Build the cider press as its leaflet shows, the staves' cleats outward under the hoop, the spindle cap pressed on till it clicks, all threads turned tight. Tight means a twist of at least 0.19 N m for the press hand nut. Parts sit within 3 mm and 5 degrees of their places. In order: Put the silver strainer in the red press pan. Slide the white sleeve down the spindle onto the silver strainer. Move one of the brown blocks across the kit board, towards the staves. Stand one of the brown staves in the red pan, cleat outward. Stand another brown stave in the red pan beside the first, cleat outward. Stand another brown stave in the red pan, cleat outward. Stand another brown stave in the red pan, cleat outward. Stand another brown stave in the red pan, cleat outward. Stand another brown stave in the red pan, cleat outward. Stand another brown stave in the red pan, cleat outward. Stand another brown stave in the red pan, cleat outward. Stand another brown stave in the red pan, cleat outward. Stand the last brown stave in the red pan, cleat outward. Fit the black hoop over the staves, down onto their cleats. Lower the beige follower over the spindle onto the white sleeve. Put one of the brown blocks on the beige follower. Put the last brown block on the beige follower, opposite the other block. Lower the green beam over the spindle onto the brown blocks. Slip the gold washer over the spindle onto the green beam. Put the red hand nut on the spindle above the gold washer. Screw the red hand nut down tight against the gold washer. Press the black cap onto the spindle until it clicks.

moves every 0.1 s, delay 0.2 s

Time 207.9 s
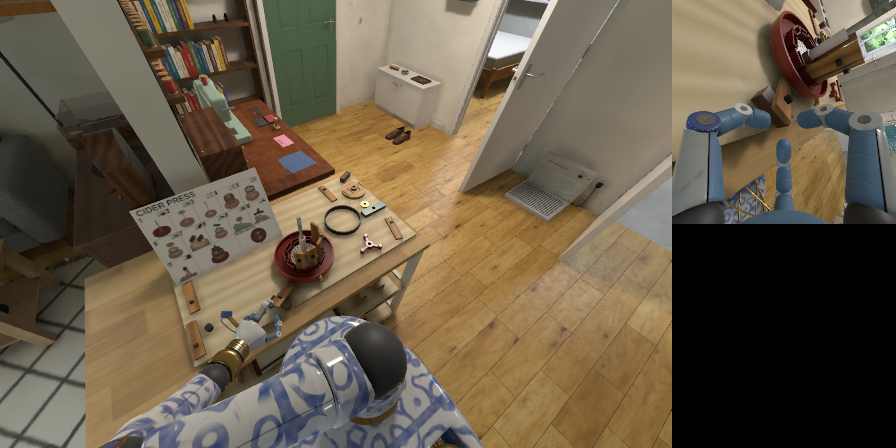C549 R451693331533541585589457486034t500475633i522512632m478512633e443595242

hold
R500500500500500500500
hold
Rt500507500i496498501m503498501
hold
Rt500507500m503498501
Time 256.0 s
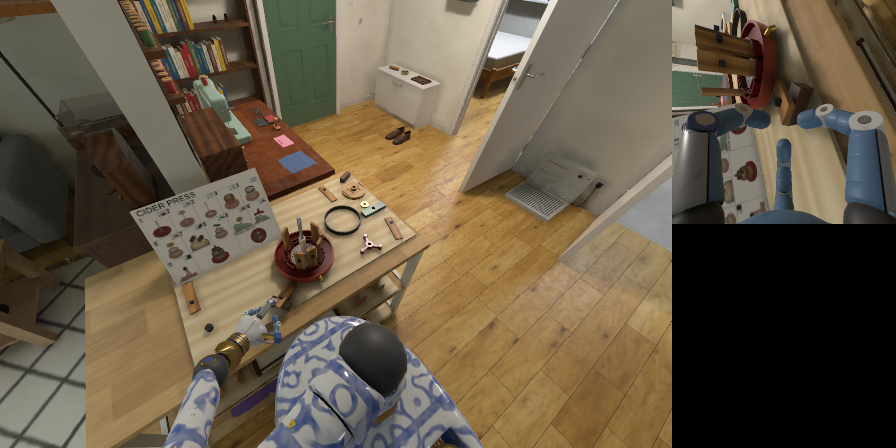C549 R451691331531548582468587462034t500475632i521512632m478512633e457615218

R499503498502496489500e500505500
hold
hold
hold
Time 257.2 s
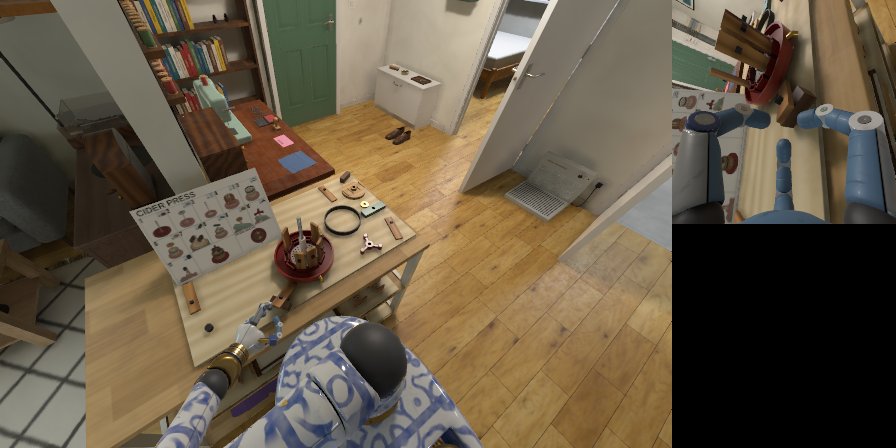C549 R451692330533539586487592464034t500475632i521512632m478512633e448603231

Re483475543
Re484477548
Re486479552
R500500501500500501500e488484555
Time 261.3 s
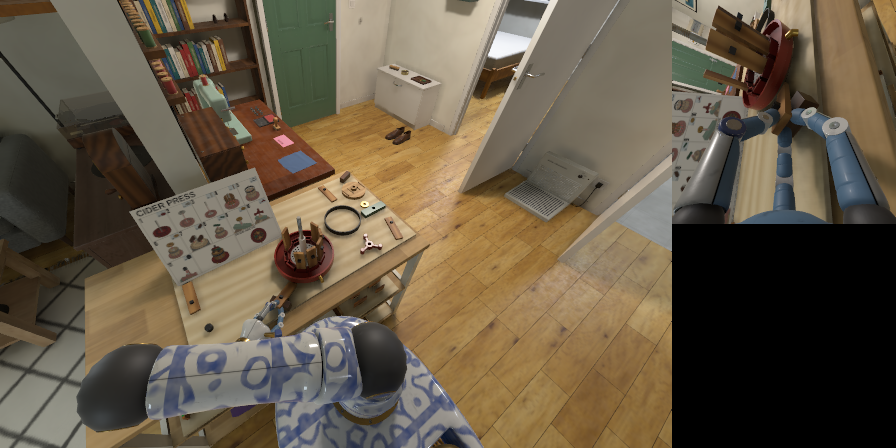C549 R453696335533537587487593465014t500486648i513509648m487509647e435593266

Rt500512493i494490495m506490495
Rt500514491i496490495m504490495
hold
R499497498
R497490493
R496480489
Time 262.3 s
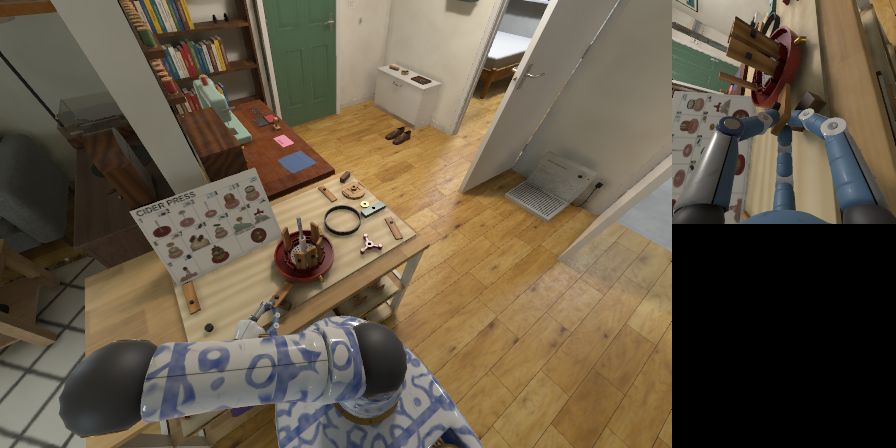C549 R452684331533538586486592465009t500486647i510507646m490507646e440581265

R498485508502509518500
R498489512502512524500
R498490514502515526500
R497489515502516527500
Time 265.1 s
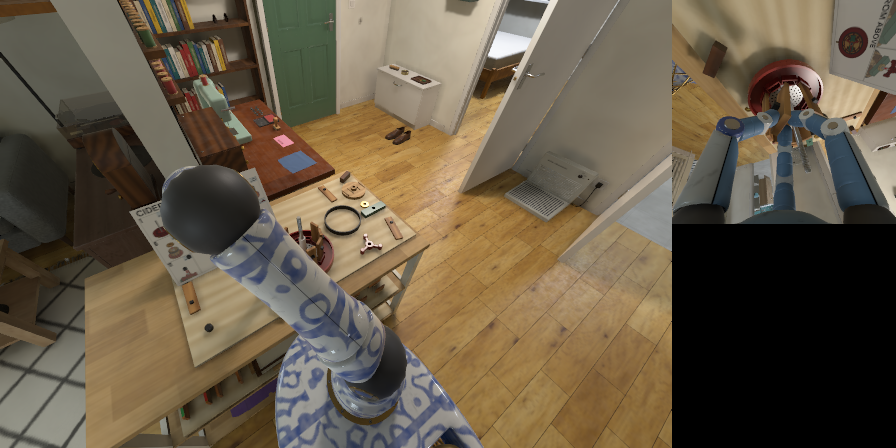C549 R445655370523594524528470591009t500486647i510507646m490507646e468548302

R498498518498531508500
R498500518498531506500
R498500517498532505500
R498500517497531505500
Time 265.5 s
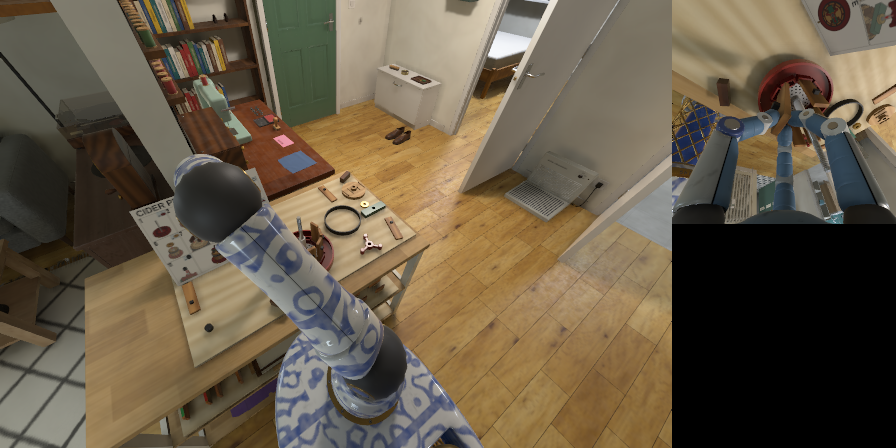C549 R444655376521597513565476572009t500486646i510507646m490507646e466552307

R498500516497528504500
R498503515498525501500
R497511511499518496500
R497518508498512492500
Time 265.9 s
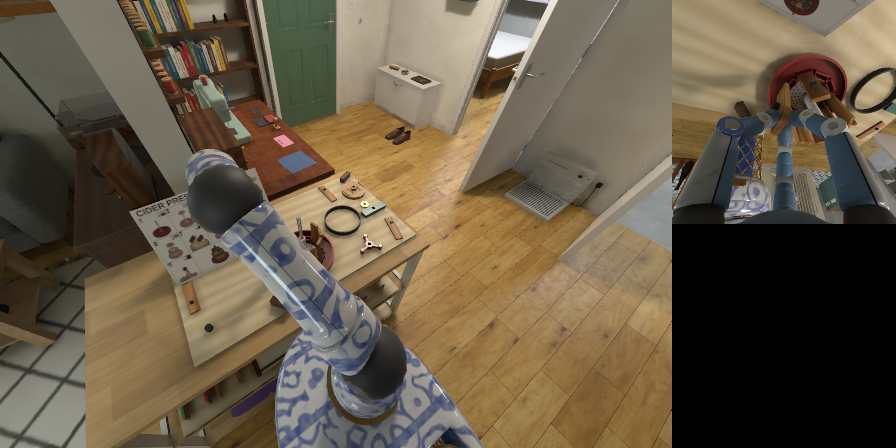C549 R442655384519598499592482534009t500486646i510507646m490507646e463561317

R497522506498506489500
R497521504499502489500
R498512501
R500503500
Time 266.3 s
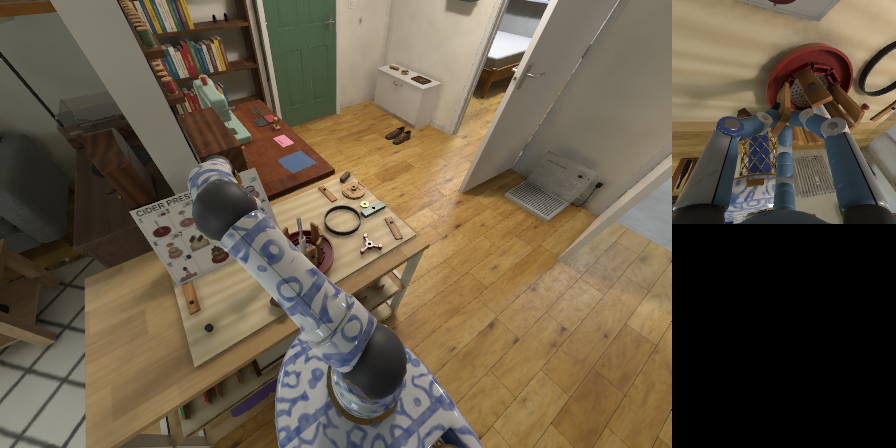C549 R441663386532594494592470524009t500486646i510507646m490507646e456574322

hold
R500500500
hold
R500500500500501500500
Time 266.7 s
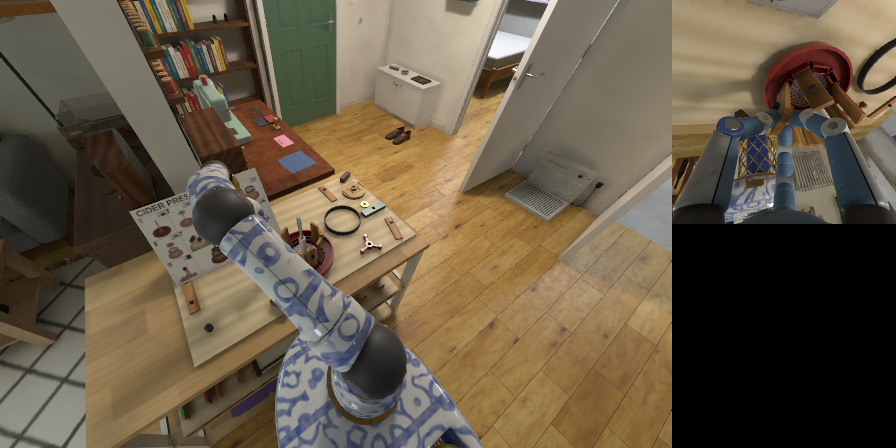C549 R441664386534594495592469524009t500486646i510507646m490507646e455575323

hold
hold
hold
hold
hold
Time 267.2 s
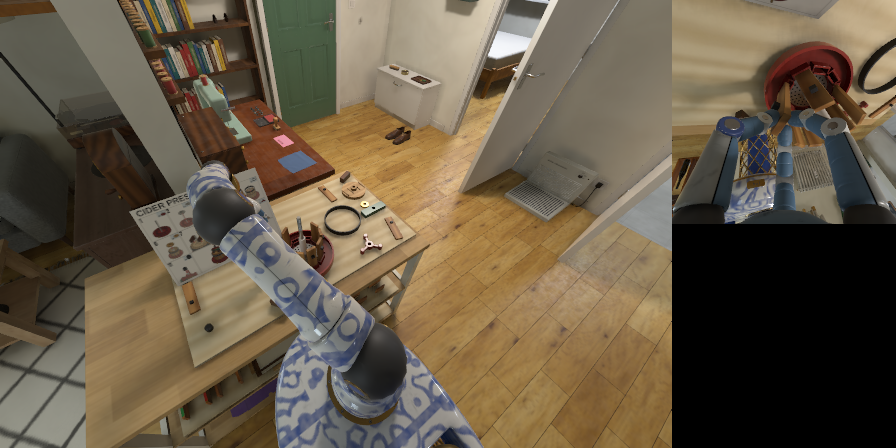C549 R441664386533594494592469524009t500486646i510507646m490507646e455575323

hold
R504503500500498495500
R508507500500497491500
R507509500500498493500
R504507501
R502506501
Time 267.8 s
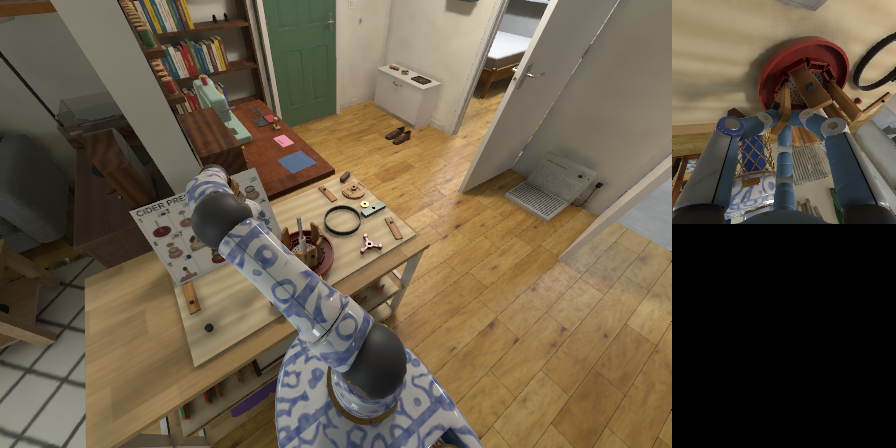C549 R443666386541591495589462526009t500486646i510507646m490507646e454578323

R500505500
R498504499
R497502499
R496501502
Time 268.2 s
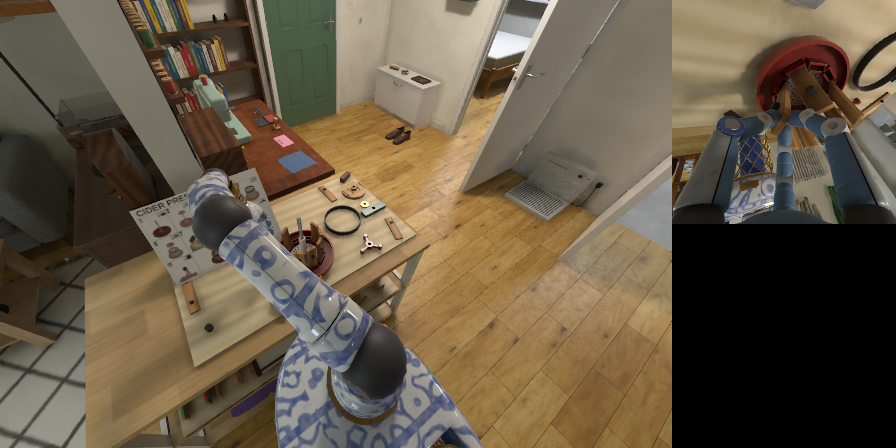C549 R444669387542591495588461526009t500486646i510507646m490507646e453580323

R497501503500500501500
R505499503500499507500
R515496501500498514500
R521495499501498518500
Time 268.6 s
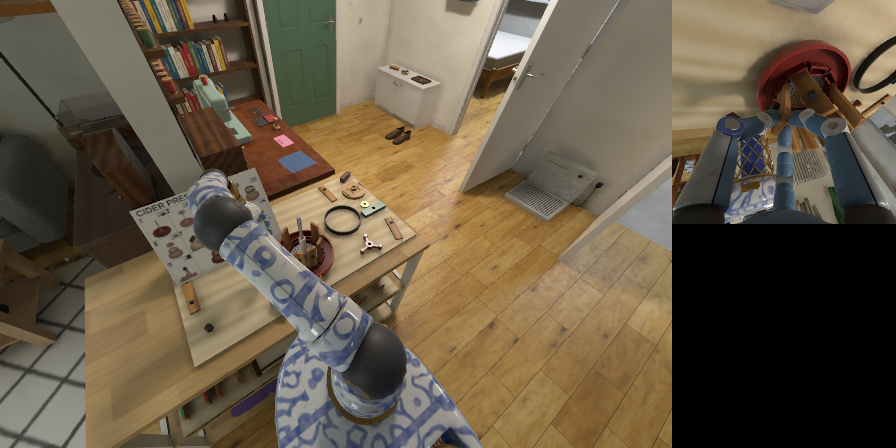C549 R443669387538592495590464527009t500486647i510507646m490507646e454579324

R522496498501499519500
R521498498501499518500
R520500499501499516500
R516501499501500513500
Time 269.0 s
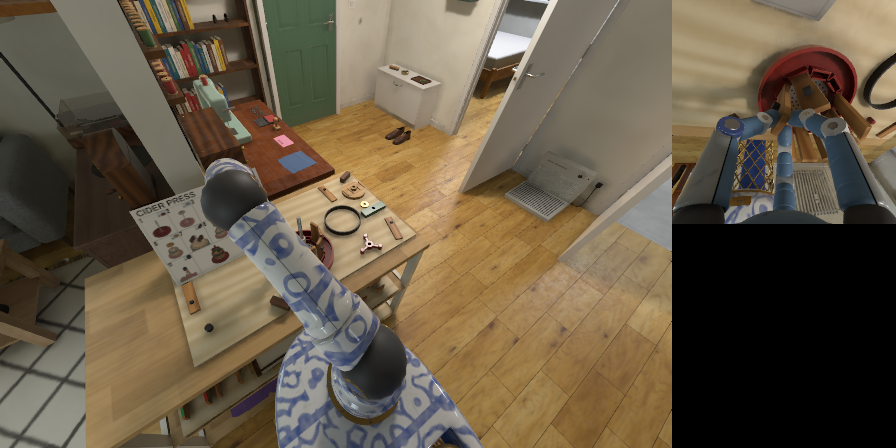C549 R451669387513599497595488528009t500486646i510507646m490507646e466563323

R511501499501500509500
R506501499500500505500
R502500499500500502500
hold
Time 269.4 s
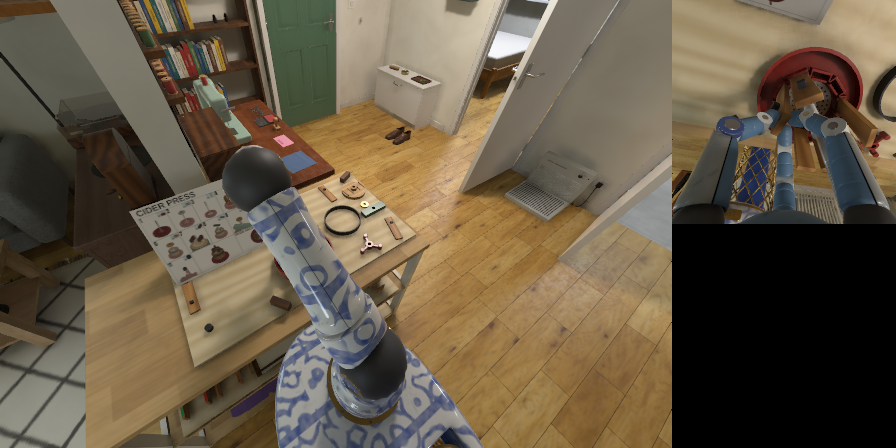C549 R456669386499600499596501529009t500486646i510507646m490507646e473557325

hold
hold
R501502500
R503504500
R503506500
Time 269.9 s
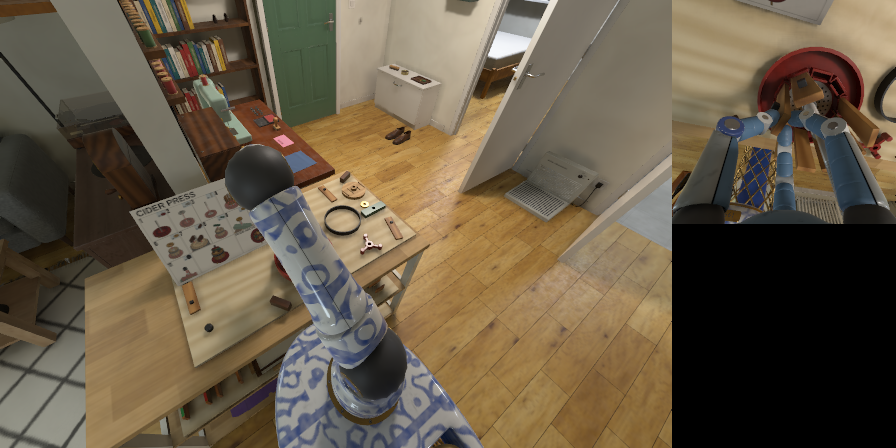C549 R456669386498600499596502529009t500486646i510507646m490507646e474557325

R502506500500500499500
R501505500
R500505500501500499500
R500506500501500499500
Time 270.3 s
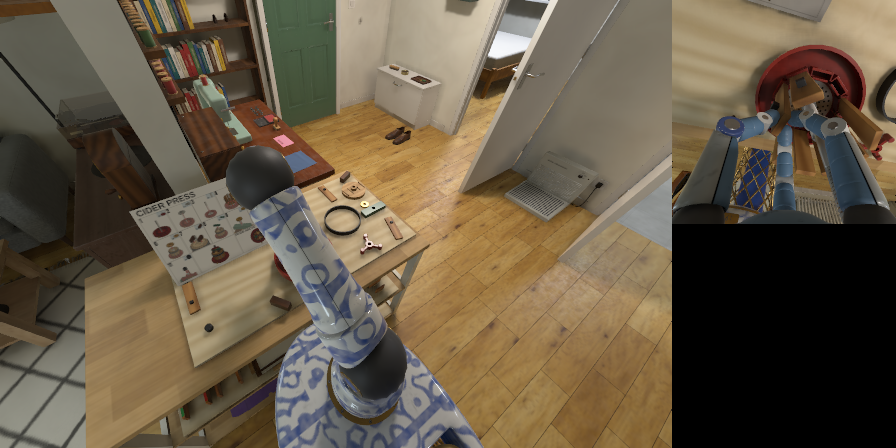C549 R457672386499600499596501529009t500486646i510507646m490507646e473558326

R500504500
R500500500500500500500t500503501i502500502m497500502
Rt500505501i504500502m495500502
Rt500507501i505499503m494500503
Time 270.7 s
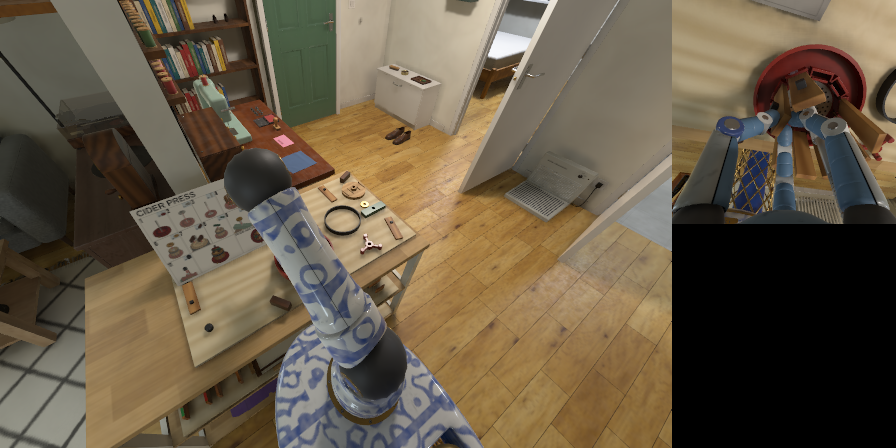C549 R457673386500600500596500528009t500486646i510507646m490507646e473559326

Rt500510498i505497501m494498502
Rt500511495i504495500m496495500
Rt500509493i502492497m500492498
Rt500494498i504495499m496496499
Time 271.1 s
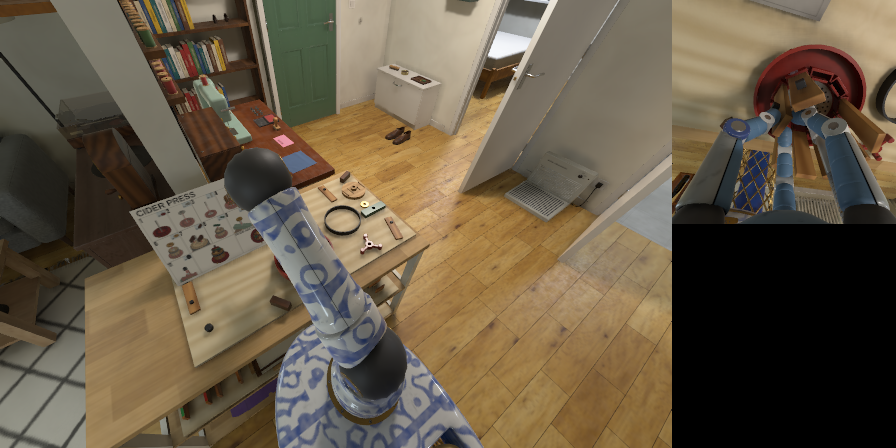C549 R457673386500600499596500528015t500488649i513510649m486510649e473559326

Rt500493498i506497500m495497500
Rt500493498i507500502m493500502
Rt500493497i504505502m495505502
Rt500488500i499505501m500504500
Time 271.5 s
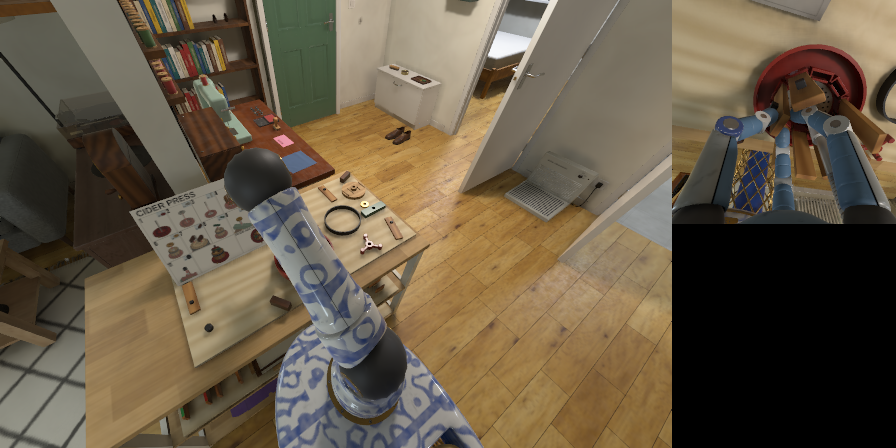C549 R457673386500600499596500528020t500482647i516506647m483507648e473559326

Rt500492502i498503499
Rt500497502i498500498m502501498
Rt500502500m500501498
Ri500500499
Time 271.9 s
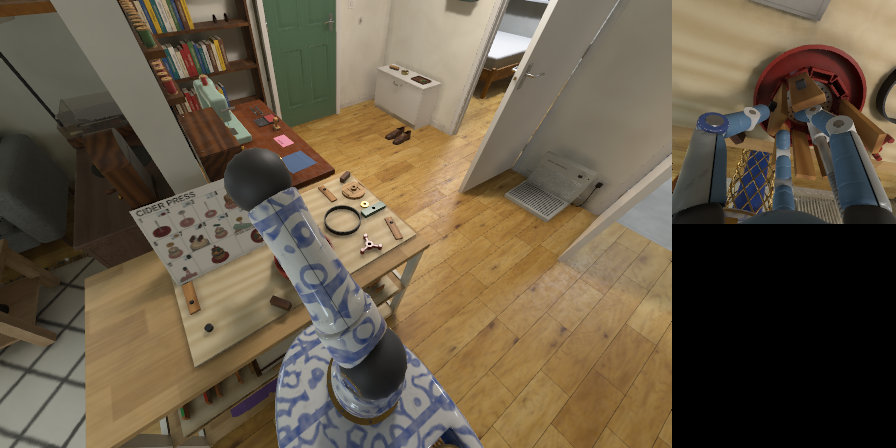C549 R457673386500600499596500528032t500471647i518511648m481510649e473559326

hold
hold
hold
R501490500t500495500i506503500m494504500
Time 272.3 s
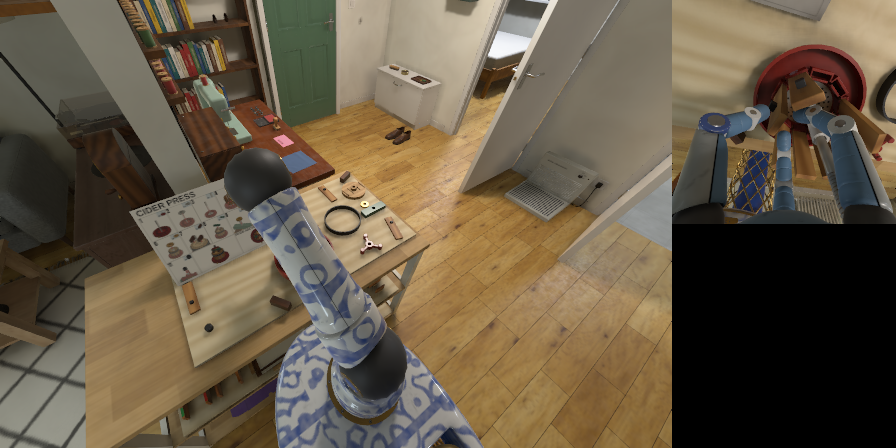C549 R457673386500600499596500528031t500473646i518511647m481511647e473559326

R500480500t500489494i515508492m487507492
R496480498500497500500t500494490i509505486m493504486
R491487495499493500500t500500488
R481498490500487500500t500507492i497498493m504498493
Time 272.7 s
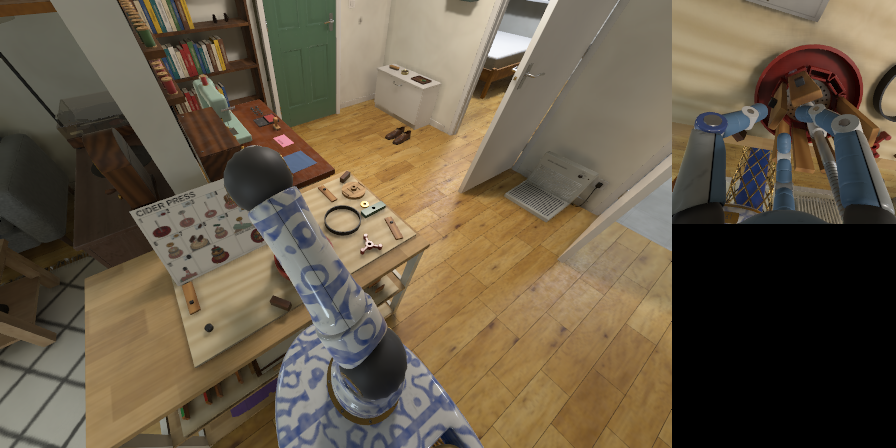C549 R457668386500600500596500529046t500466643i525515643m474515642e474556324

R472507484500481500500i493496498m508496498
R463514479500474500500i495497499m505497499
R457517477500470500500t500503499i495497500m505497500
R455519475500469500500t500506500i496498500m503498500
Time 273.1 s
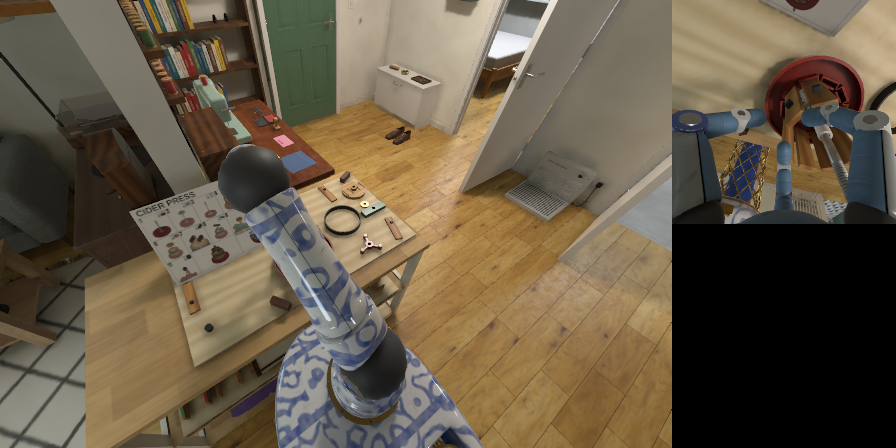C549 R448668381500600499587500549037t500472633i523513633m478513633e471557321

R455519475500469501500t500503500i499500500m501500500
R455518475500469501500t500505498i496498497m504498497
R455518475500469501500t500501500i499499500m501499500
R455518475500469501500t500501499i497498499m503498499
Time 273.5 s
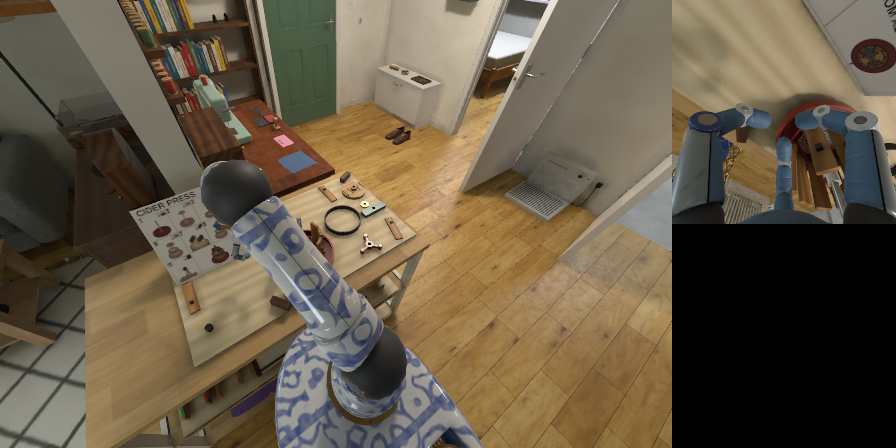C549 R429676371500600499556501583029t500476633i519511633m481511633e463562320

R454519475500468501500t500505497i492495496m508495496
R455519475500468501500t500501500i499499500m501499500
R455519475500468501500i503502502m497502502
R455518475501469501500i505503503m495503503
